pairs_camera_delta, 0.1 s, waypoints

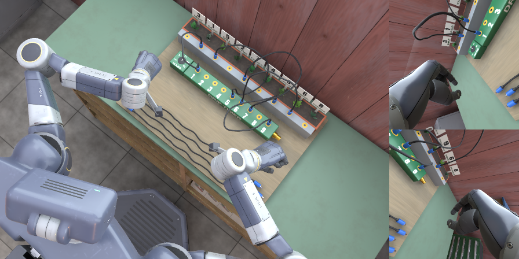R 235 109 1167, 43 54 72, 64 -75 18, 5, tips 15 33 124, 16 61 126, 7 44 74, -10 40 66, -21 39 60. L -169 -198 1270, -45 -16 88, -69 69 -23, 5, tips 15 -32 124, 16 -60 125, 6 -43 74, -10 -40 66, -22 -39 59. Base. Camera 1363, 1 -28 -96

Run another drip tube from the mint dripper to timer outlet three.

R: position x=-16 y=+22 z=+46 rotation rx=-6.1 ry=+5.7 rz=-1.7 grip=-1 thumb thumb_x=+0 thumb_y=+0 thumb_z=+0 index index_x=+0 index_y=+0 index_z=+0 middle middle_x=+0 middle_y=+0 middle_z=+0 ring ring_x=+0 ring_y=+0 ring_z=+0 little little_x=-1 little_y=+1 little_z=-1 | L: position x=-14 y=+18 z=+42 rotation rx=+5.0 ry=-5.2 rz=+0.0 grip=+1 thumb thumb_x=+0 thumb_y=+1 thumb_z=+0 index index_x=+0 index_y=+0 index_z=+0 middle middle_x=+0 middle_y=+0 middle_z=+0 ring ring_x=+0 ring_y=+0 ring_z=+0 little little_x=+1 little_y=+0 little_z=-1 | base forward=+0 left=+0 turn_left=+0.0
